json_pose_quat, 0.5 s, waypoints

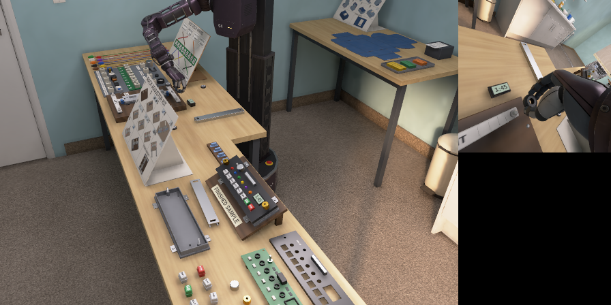R 416 -59 862, 1 0 -100, -9 100 0, 22, tips 12 21 104, 20 55 106, 4 55 105, -8 33 49, -17 32 45. Base. Camera 1732 1240 1707, -66 -50 -55, -60 80 0
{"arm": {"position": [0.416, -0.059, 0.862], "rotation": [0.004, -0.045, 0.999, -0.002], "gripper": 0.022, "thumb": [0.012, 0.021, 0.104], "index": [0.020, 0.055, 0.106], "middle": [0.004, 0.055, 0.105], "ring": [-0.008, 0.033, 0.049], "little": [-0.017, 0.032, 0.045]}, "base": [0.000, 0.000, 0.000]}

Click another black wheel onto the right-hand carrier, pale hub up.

{"arm": {"position": [0.415, -0.078, 0.838], "rotation": [0.004, -0.001, 1.000, -0.002], "gripper": 0.007, "thumb": [0.015, 0.044, 0.096], "index": [0.018, 0.042, 0.102], "middle": [0.004, 0.045, 0.101], "ring": [-0.008, 0.033, 0.048]}}
